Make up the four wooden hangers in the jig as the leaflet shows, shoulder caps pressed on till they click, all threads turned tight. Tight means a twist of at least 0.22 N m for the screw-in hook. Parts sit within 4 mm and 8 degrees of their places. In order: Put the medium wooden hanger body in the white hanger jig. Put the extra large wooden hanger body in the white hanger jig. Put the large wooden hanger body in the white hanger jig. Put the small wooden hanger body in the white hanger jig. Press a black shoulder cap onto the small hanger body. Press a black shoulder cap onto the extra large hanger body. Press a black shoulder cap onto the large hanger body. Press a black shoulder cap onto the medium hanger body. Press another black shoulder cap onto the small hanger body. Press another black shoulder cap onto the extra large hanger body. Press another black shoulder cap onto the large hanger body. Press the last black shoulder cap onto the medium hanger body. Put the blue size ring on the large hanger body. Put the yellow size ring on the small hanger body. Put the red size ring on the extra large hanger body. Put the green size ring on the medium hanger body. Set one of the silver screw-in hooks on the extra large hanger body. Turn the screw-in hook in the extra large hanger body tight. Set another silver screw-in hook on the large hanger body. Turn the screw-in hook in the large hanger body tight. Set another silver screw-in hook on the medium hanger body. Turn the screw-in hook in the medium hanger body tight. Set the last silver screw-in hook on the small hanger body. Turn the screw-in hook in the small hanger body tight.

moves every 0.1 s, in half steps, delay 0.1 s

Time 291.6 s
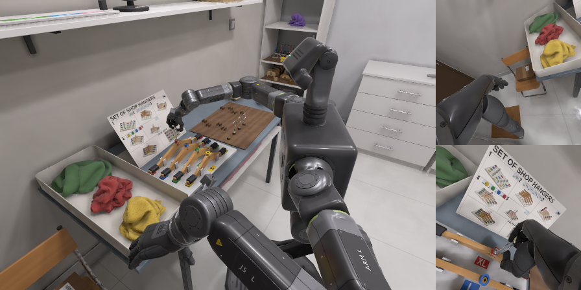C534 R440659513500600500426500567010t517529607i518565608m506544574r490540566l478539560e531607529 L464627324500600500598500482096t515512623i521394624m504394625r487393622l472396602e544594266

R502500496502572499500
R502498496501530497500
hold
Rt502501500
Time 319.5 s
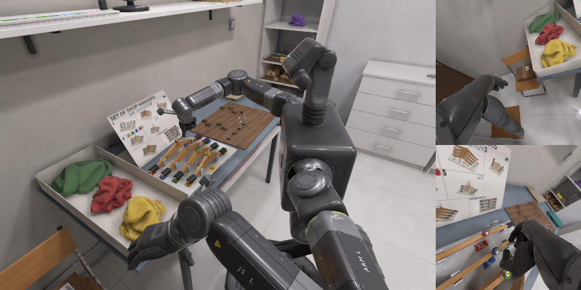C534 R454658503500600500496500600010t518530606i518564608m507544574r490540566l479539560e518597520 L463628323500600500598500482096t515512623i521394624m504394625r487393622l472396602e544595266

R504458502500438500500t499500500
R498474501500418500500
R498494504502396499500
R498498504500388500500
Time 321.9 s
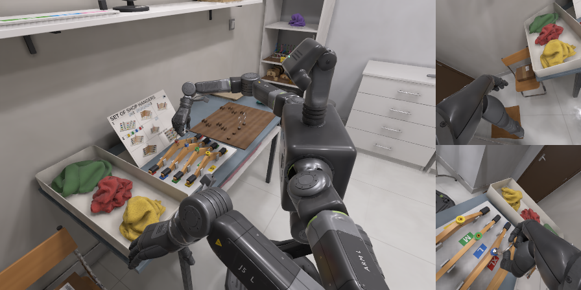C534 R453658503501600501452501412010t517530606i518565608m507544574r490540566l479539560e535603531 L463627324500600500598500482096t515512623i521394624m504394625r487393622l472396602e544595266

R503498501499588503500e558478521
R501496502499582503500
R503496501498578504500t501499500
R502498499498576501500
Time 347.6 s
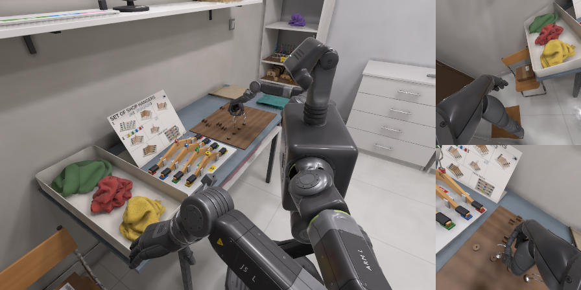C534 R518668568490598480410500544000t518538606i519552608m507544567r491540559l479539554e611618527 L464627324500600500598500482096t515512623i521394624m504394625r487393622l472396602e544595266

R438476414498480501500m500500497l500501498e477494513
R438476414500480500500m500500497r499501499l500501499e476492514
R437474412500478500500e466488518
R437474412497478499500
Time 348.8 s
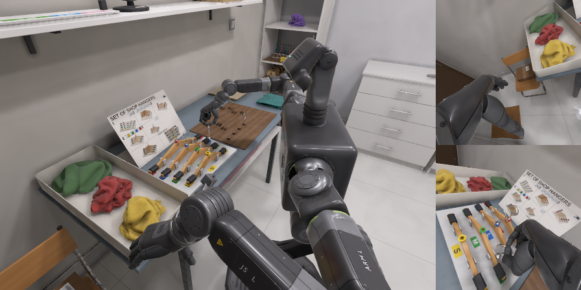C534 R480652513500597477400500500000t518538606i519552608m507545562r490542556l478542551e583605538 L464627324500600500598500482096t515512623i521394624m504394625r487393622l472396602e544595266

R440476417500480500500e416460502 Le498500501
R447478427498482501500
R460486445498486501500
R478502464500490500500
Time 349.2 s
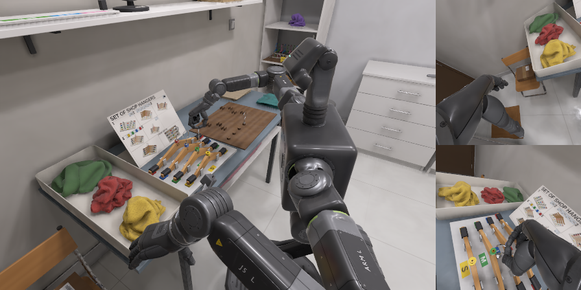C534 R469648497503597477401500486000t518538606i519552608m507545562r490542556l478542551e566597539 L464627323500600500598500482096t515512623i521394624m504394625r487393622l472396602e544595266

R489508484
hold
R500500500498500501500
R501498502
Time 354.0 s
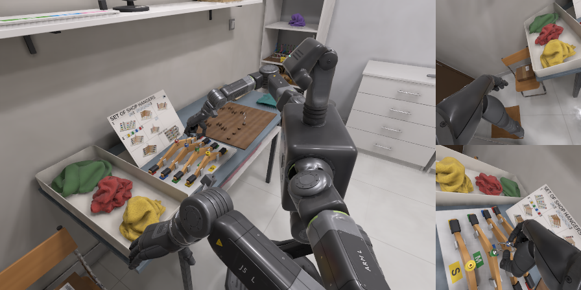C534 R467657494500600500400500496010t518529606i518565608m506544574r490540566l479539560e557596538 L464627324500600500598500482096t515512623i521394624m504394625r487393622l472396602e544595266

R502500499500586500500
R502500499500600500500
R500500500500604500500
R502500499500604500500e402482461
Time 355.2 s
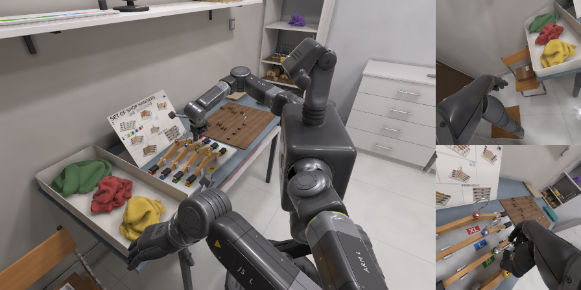C534 R468657494500600500497500600010t518529606i518565608m506544574r490540566l479539560e521593522 L463628323500600500598500482096t515512623i521394624m504394625r487393622l472396602e544595266

R501458502500438500500e551476528
R498474501500418500500e569496540
R498490501500396500500e591510547
R501500504500388500500e602520546
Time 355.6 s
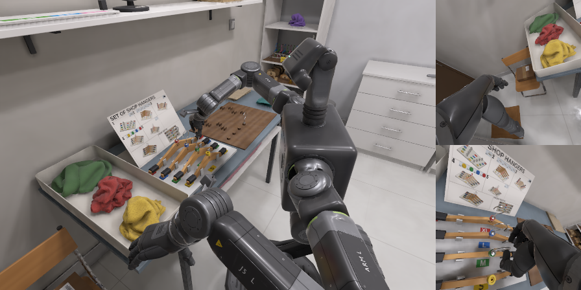C534 R468651494501600500444500583010t518529606i518565608m506544574r490540566l479539560e533590529 L463627323500600500598500482096t515512623i521394624m504394625r487393622l472396602e544595266

R499500503498388501500
R499500503498394501500
R497500502498402501500
R496500501498410501500
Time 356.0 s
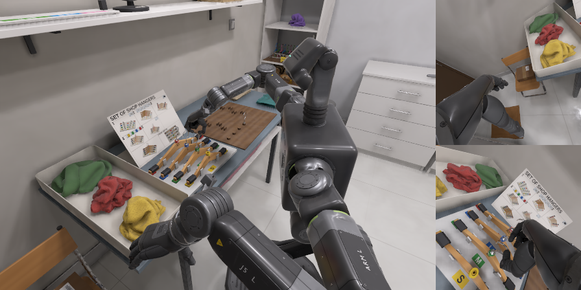C534 R468651494501600501402501519010t518529606i518565608m506544574r490540566l479539560e552594537 L464627324500600500598500482096t515512623i521394624m504394625r487393622l472396602e544595266

R496500501498416501500
R496498501498418501500e509502503
R496498501498418501500
R497500499498420501500
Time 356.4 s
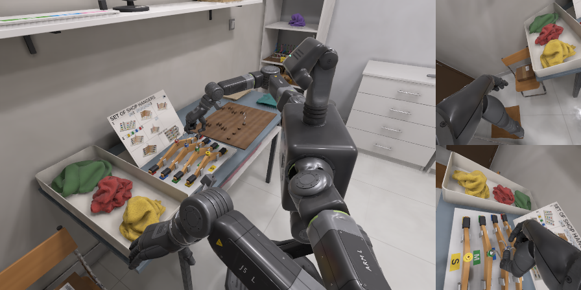C534 R467651494501600501409501459010t518529606i518565608m506544574r490540566l479539560e558597538 L464627323500600500598500482096t515512623i521394624m504394625r487393622l472396602e544594266

R499502498498414501500e468522496
R499500498500404500500
R499500498500396500500
R498496497500390500500
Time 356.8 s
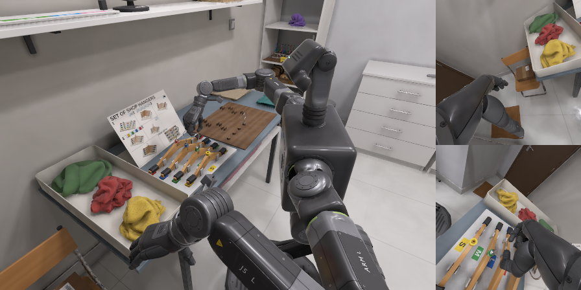C534 R467651494500600501461500408010t518529606i518565608m506544574r490540566l479539560e548600536 L464627324500600500598500482096t515512623i521394624m504394625r487393622l472396602e544595266

R499508496499402498500
R501528497499436498500
R503538501500488500500
R502524503502548499500
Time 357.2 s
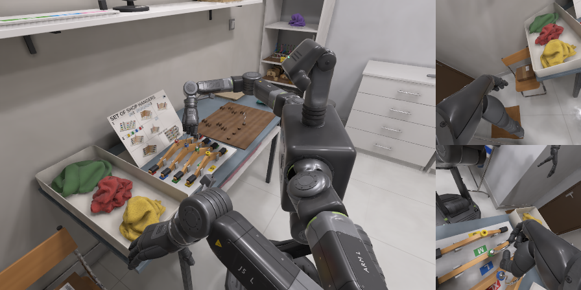C534 R467655493500600499506499400010t518529606i518565608m506544574r490540566l479539560e536602532 L463627323500600500598500482096t515512623i521394624m504394625r487393622l472396602e544595266

R502508506502588499500e575494528
R503498505501604502500e581486526
R502498503499602503500
R501498502499594503500
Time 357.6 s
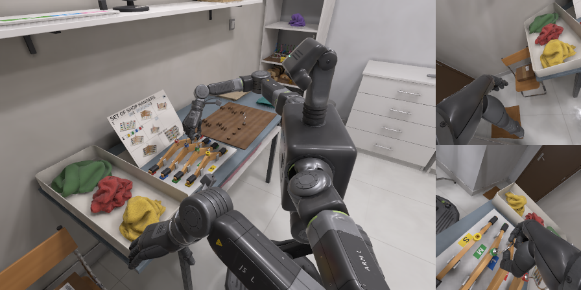C534 R467657494501600501449501414011t517529606i518565608m506544574r490540566l479539560e548602536 L464627324500600500598500482096t515512623i521394624m504394625r487393622l472396602e544595266

R501498502498586501500i500499500
R500496500498580501500
R500498500500578500500
R503498501500580500500t500501500e503490501
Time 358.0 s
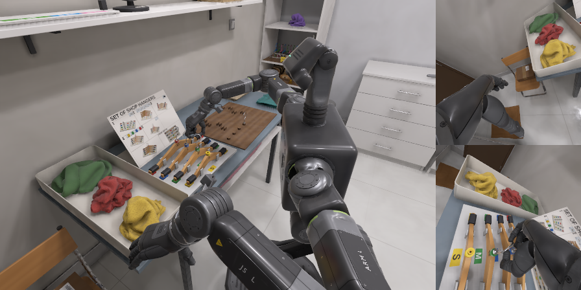C534 R467657494501600500409501459011t517529606i518565608m506544574r490540566l479539560e558601538 L464627324500600500598500482096t515512623i521394624m504394625r487393622l472396602e544595266

R503500501500584500500
R500498500501586502500
R500498500500594500500e446488489
R500500500500602500500
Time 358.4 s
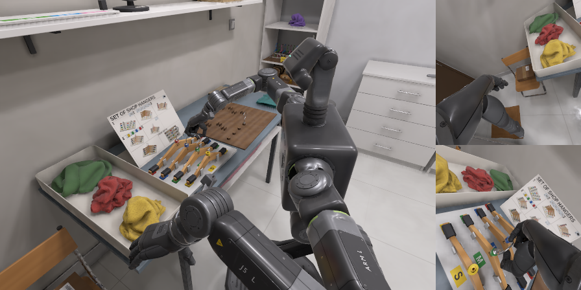C534 R468657494500600500402500519010t517529607i518565608m506544574r490540566l479539560e556600538 L464627324500600500598500482096t515512623i521394624m504394625r487393622l472396602e544595266

R500500500500606500500t501501500
R501500497502608499500e399488463
R501500497501606497500i499499499
R502500496501608497500e404490449
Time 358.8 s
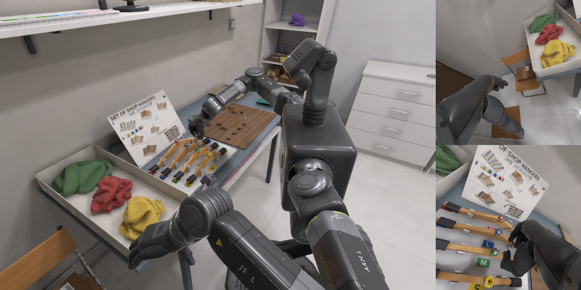C534 R468657494499600499441500581010t517530607i518565608m506544574r490540566l479539560e539597533 L464627324500600500598500482096t515512623i521394624m504394625r487393622l472396602e544595266

R502502496501608497500t502500499e413472444
R502500496501608497500e420450436
R501498497501562497500t502500500i500499500e452446455
R500498500501480497500
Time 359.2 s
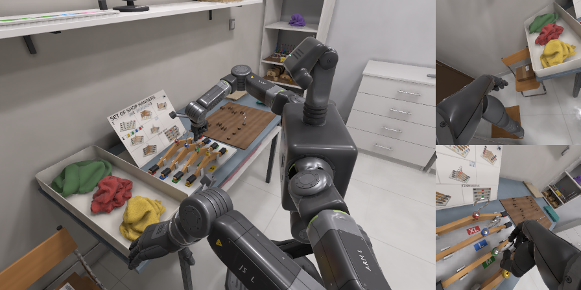C534 R468658494499600500511500599009t518530606i518565607m506544574r490540566l479539560e522592522 L463628323500600500598500482096t515512623i521394624m504394625r487393622l472396602e544594266

R502484503501430497500t501499501e541476525
R505462504500436500500t500499500
R502460503500436500500t499499500
R498480501500416500500t499500500i500501500
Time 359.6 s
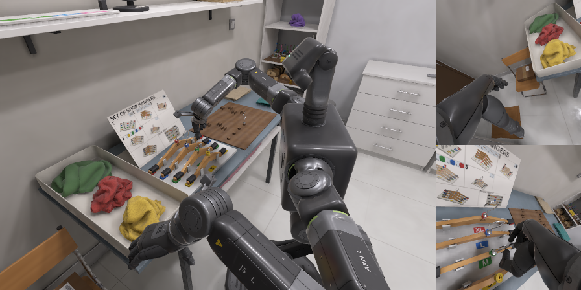C534 R468653494500600500473500596010t519529606i518564608m506544574r490540566l479539560e527585524 L464627323500600500598500482096t515512623i521394624m504394625r487393622l472396602e544595266

R497494502500396500500
R498498504500388500500
R499498503500390500500
R499498503498396501500i500499500
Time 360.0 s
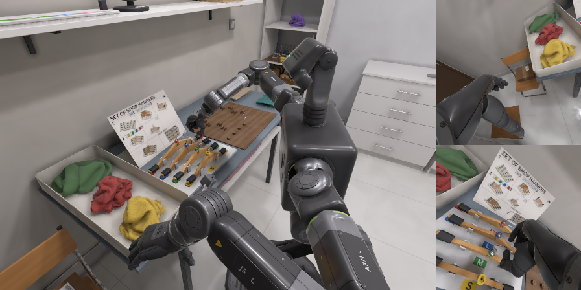C534 R468652494501600500415501552010t518529606i518565608m506544574r490540566l479539560e544589533 L464627323500600500598500482096t515512623i521394624m504394625r487393622l472396602e544595266

R498498501498404501500
R498500501498412501500e546512510 Le498500501
R496502501498418501500
R496500501497422499500
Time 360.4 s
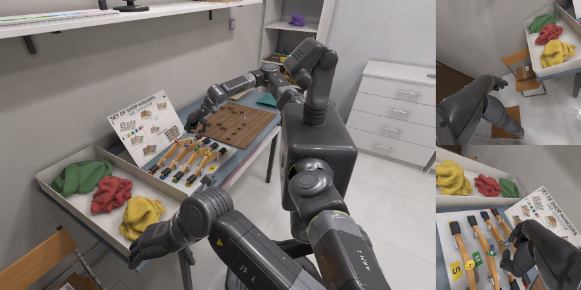C534 R468652494501600501401501487010t518529606i518565608m506544574r490540566l479539560e557594538 L464627324500600500598500482096t515512623i521394624m504394625r487393622l472396602e544595266

R496498501497422499500
R497498499498422501500
R497498499499418503500e469526497 Le502500499
R499500498500408500500
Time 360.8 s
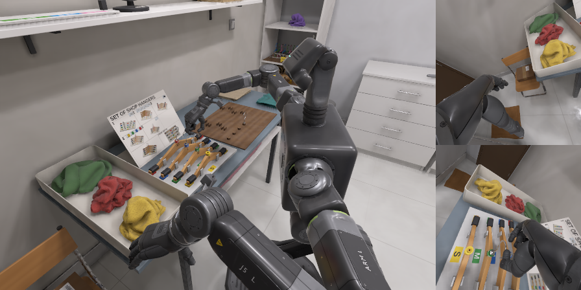C534 R467651494500600500423500436010t518529606i518565608m506544574r490540566l479539560e557595538 L464627324500600500598500482096t515512623i521394624m504394625r487393622l472396602e544595266

R499502498499400498500
R498498497500392500500
R499504496500396500500
R501524497500428500500
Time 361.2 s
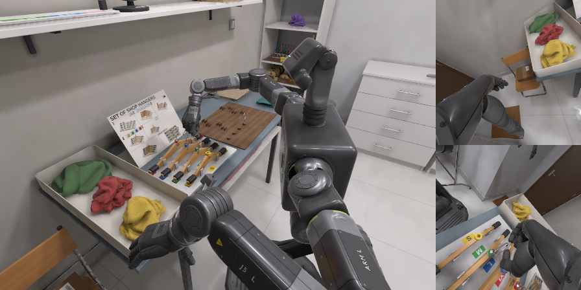C534 R467652493500600500485500401010t518529606i518564608m506544574r490540566l479539560e544599535 L464627324500600500598500482096t515512623i521394624m504394625r487393622l472396602e544595266

R502540499500466500500
R503528501
R501510502500498500500
R501500502
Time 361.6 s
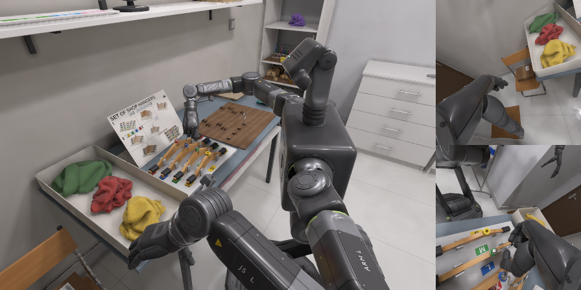C534 R467657493500600500509500400010t518529606i518565608m506544574r490540566l479539560e536602531 L463627324500600500598500482096t515512623i521394624m504394625r487393622l472396602e544595266

hold
hold
R501498502502526499500
R499498503502568499500
R501498504501596502500e585490531
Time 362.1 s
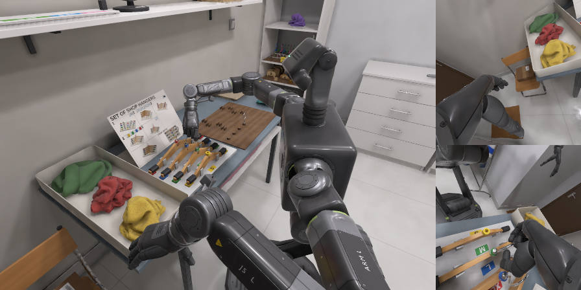C534 R467657493501600500502500400010t518529606i518565608m506544574r490540566l479539560e537602532 L463627323500600500598500482096t515512623i521394624m504394625r487393622l472396602e544595266

R503498505499606503500
R502498503498602501500
R501498502498590501500
R499498503499582503500
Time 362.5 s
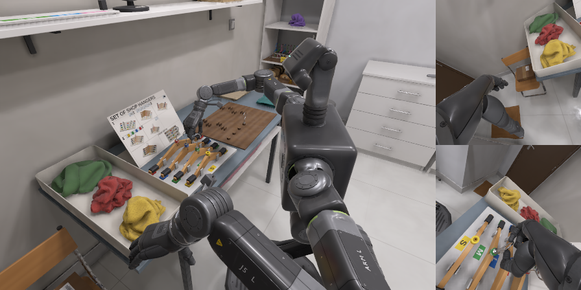C534 R467658494501600500437501423010t517529606i518565608m506544574r490540566l479539560e552601537 L464627324500600500598500482096t515512623i521394624m504394625r487393622l472396602e544595266

R500498500499578503500e528488505
R502498499500578500500
R503498501500578500500
R501500502500582500500
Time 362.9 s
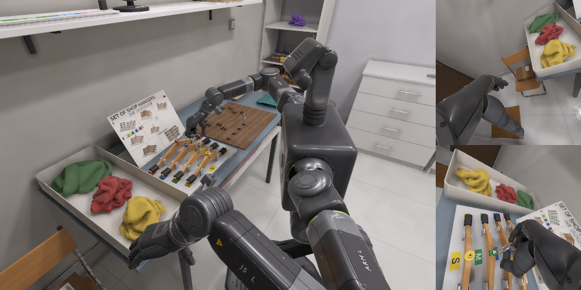C534 R467658494500600500405500469010t517529607i518565608m506544574r490540566l479539560e558599538 L464627324500600500598500482096t515512623i521394624m504394625r487393622l472396602e544595266

R498498501500588500500
R500498500500594500500
R500500500500602500500
R502500499500608500500i499500500
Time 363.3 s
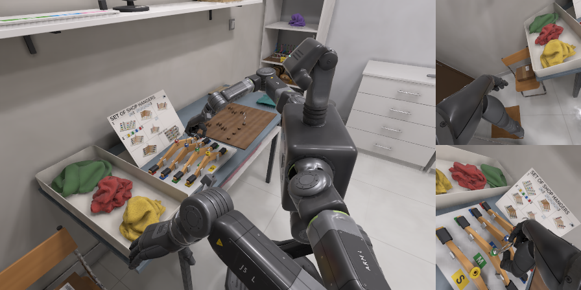C534 R468658494500600500405501530010t517529607i518565608m506544574r490540566l479539560e552598537 L464627324500600500598500482096t515512623i521394624m504394625r487393622l472396602e544595266

R500498500502608499500e397490460
R502500499502606499500
R501500497501606497500e406494448
R502500496501608497500e414470443
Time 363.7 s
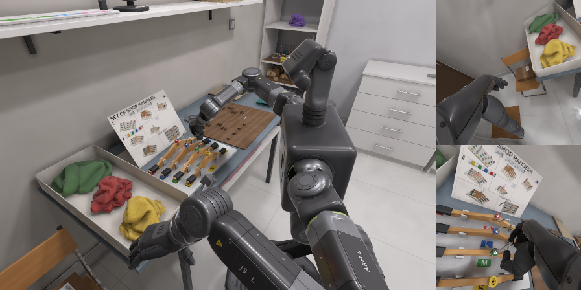C534 R468658494499600500452500588010t517529607i517565608m506544574r490540566l479539560e533597530 L464627324500600500598500482096t515512623i521394624m504394625r487393622l472396602e544595266

R502500496501606497500t502500500e421442435
R502498499501546497500e465446463
R498496501501464497500
R502480503499428498500
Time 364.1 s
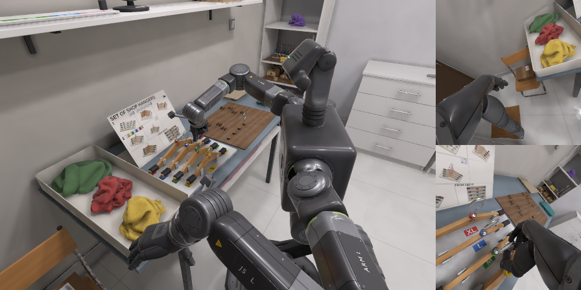C534 R468658493500600500512500599010t518529606i517565608m506544574r490540566l479539560e520589520 L463628323500600500598500482096t515512623i521394624m504394625r487393622l472396602e544595266

R505464504500440500500t499500500i500499500e544480525
R502462503500434500500e556486532 Le500502500
R497480502500410500500
R499498503500394500500
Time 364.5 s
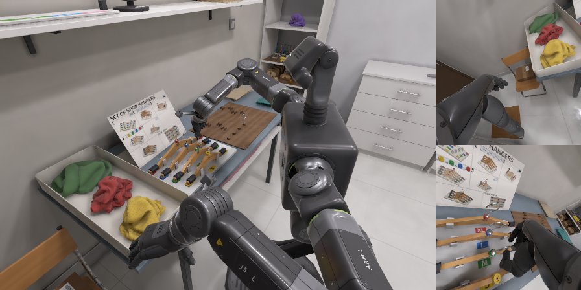C534 R468652494500600500463500593010t518529606i517565608m506544574r490540566l479539560e530585526 L464627323500600500598500482096t515512623i521394624m504394625r487393622l472396602e544594266

R498498504500388500500
R499498503500390500500
R498498501498398501500e583522525
R497498502498406501500
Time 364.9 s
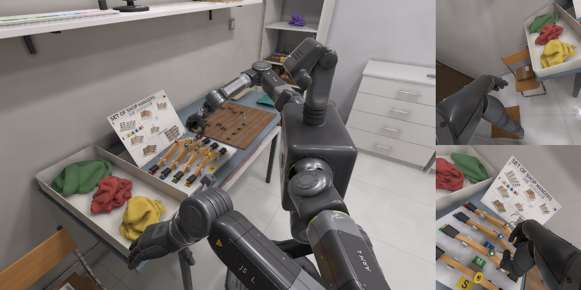C534 R468652494501600501408501540010t518529606i517564608m506544574r490540566l479539560e549592536 L464627324500600500598500482096t515512623i521394624m504394625r487393622l472396602e544595266

R497498502498414501500
R497500502497420499500
R496500501497422499500
R496500501498422501500
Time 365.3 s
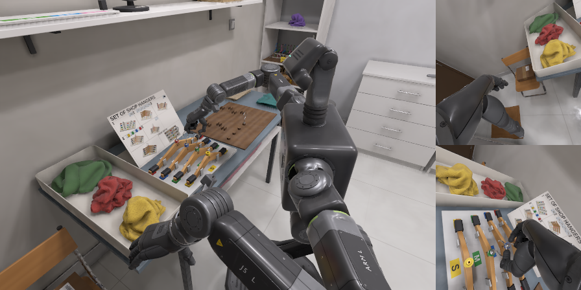C534 R468652494501600501403501478010t518529606i517564608m506544574r490540566l479539560e558594538 L464627323500600500598500482096t515512623i521394624m504394625r487393622l472396602e544595266

R497498499499422503500
R497498499500416500500e465526495 Le498500501
R499500498502406499500
R501502497499396498500
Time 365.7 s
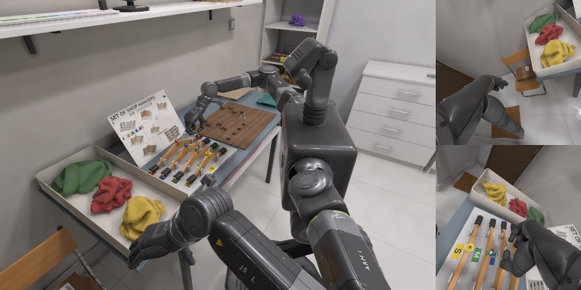C534 R467651494500600501430501428010t518529606i517564608m506544574r490540566l479539560e554597537 L464627324500600500598500482096t515512623i521394624m504394625r487393622l472396602e544595266

R499498496498390501500
R499508496500402500500
R501528497500438500500
R500538500502488499500
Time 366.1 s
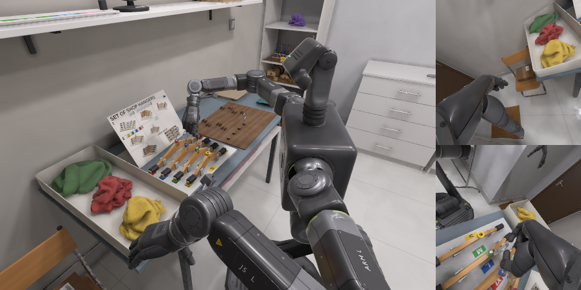C534 R467652493500600500497500400010t518529606i517564608m506544574r490540566l479539560e539601533 L463627324500600500598500482096t515512623i521394624m504394625r487393622l472396602e544595266

R501526504502548499500e537500515
R502508506500588500500e570492527
R503498505499604503500e585490529
R502496503499604503500
